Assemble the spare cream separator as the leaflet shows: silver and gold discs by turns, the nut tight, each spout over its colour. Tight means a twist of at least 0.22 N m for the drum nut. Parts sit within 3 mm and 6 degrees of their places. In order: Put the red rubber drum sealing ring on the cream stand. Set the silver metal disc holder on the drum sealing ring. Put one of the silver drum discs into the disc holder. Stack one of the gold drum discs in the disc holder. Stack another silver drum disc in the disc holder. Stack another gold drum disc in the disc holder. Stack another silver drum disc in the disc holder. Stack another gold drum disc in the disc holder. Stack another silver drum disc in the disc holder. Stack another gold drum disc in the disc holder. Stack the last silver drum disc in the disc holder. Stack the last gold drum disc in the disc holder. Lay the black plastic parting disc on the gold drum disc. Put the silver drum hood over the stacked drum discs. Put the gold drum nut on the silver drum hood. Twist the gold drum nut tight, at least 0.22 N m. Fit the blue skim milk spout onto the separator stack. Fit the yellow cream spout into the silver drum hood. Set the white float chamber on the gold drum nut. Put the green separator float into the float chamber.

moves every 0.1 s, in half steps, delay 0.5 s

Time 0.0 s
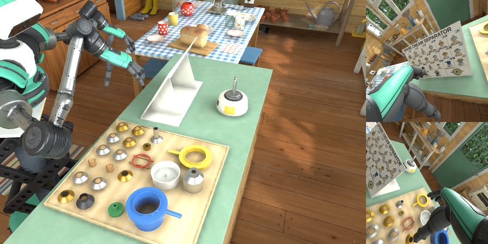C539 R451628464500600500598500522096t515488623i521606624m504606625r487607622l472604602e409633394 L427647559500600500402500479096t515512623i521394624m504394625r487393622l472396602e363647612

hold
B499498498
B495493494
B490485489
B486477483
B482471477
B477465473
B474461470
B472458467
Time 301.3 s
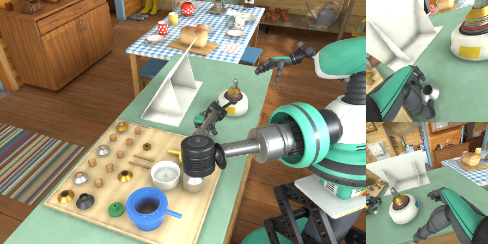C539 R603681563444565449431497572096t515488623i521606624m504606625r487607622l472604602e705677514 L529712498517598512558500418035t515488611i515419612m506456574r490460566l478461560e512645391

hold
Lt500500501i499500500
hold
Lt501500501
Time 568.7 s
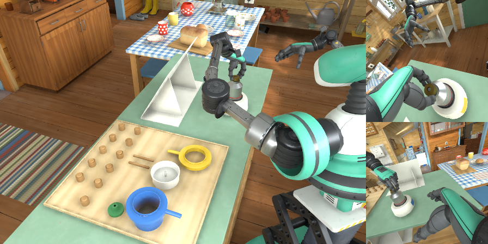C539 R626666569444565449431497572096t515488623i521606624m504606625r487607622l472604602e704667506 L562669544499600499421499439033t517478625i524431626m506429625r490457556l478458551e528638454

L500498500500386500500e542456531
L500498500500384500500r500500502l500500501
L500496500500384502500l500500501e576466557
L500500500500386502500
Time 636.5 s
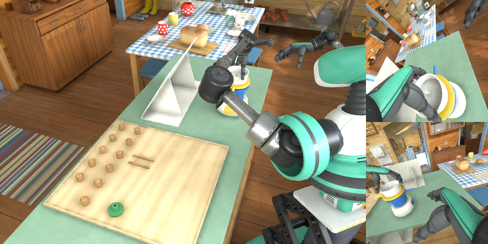C539 R626666568444565449431497572096t515488623i521606624m504606625r487607622l472604602e704667506 L565663544498600496511497401096t515522618i521390622m504391624r488391620l473400604e527622447

hold
Lt500499500
hold
L498488500
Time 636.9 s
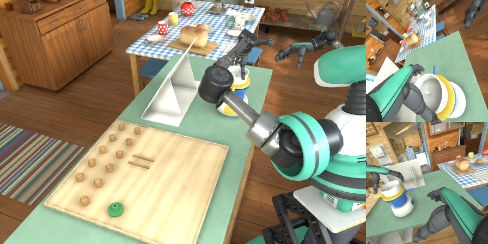C539 R626666568444565449431497572096t515488623i521606624m504606625r487607622l472604602e704667506 L565663544498600496511497401096t515527616i521381616m504381617r488380614l473389597e527622447

L498470498
L487460481500494500500e495480482
L465466452500484500500e475478456
L443480426500476500500l499497497
L434490412502472500500
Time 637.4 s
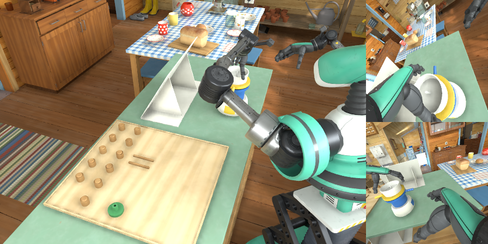C539 R626666568444565449431497572096t515488623i521606624m504606625r487607622l472604602e704667506 L565663544498600496511497401096t515525615i521381616m504381617r487380614l473389597e527622447

L432504408500472500500
L432514408498472500500e454512415
L432522410498472500500e458520415
L432524410500470498500e464524414
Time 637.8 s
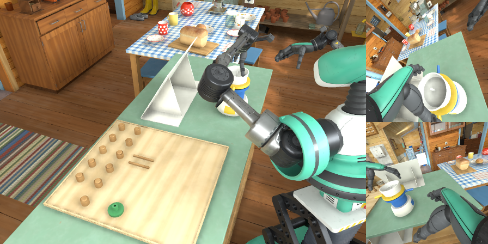C539 R626666569444565449431497572096t515488623i521606624m504606625r487607622l472604602e704667506 L561657540498600496516497401096t515525615i521381616m504381617r488380614l473389597e525619443

L430524408500470500500
L430524408498472500500
L432524408498472500500
L432524408498472500500
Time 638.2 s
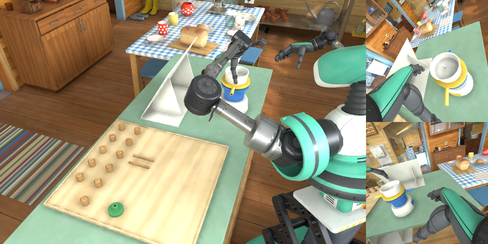C539 R626666568444565449431497572096t515488623i521606624m504606625r487607622l472604602e704667506 L547657522499600497535498406096t515525615i521381616m504381617r488380614l473388597e514620426

L432524408498470500500
L432524408498470500500
L432524410500472500500l499497497
L432524410500472500500
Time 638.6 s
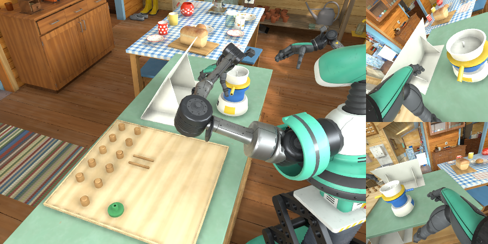C539 R626666568444565449431497572096t515488623i521606624m504606625r487607622l472604602e704667506 L533662504500600498553498415096t515525615i521381616m504381617r488380614l473388597e507626408

L432524408498472500500
L432524408498470500500e529564426
L432524408498472502500e532562434
L434524412500472502500e538558433
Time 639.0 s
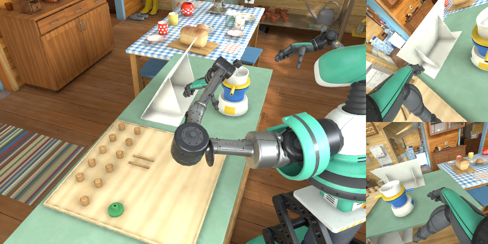C539 R626666568444565449431497572096t515488623i521606624m504606625r487607622l472604602e704667506 L521666488501600498568498426096t515525615i521381616m504381617r488380614l473388597e506637390

L432524410498472500500e540550441
L432520410500472500500
L432524408498472500500
L432524410498470502500
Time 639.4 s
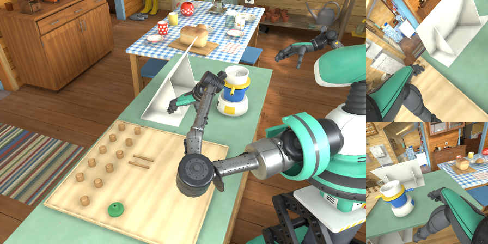C539 R626666568444565449431497572096t515488623i521606624m504606625r487607622l472604602e704667506 L505672467501600499583498444096t515525615i521381616m504381617r488380614l473388597e510649373

L432524410498470502500e542530461
L432522410500472502500e540530469
L434522410500472500500e538524469
L434522410500472502500e533518478
